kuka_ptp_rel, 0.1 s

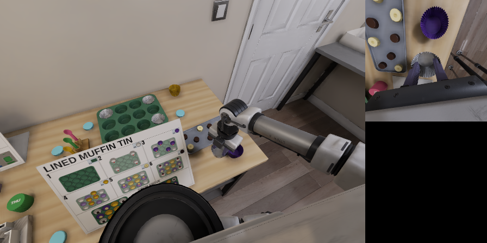R joints 109 103 -103 133 -89 73 -98, 488 -249 102, -1 0 -100, -86 -51 1, 35. Torso joints 684. Base. Head -16 52. Camera 242 -21 669, 59 -17 -79, -28 -96 0

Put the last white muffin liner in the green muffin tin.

PTP_REL {A1 -2.05, A2 1.00, A3 2.40, A4 -0.83, A5 2.59, A6 1.22, A7 1.16}
GRIP(35.8)
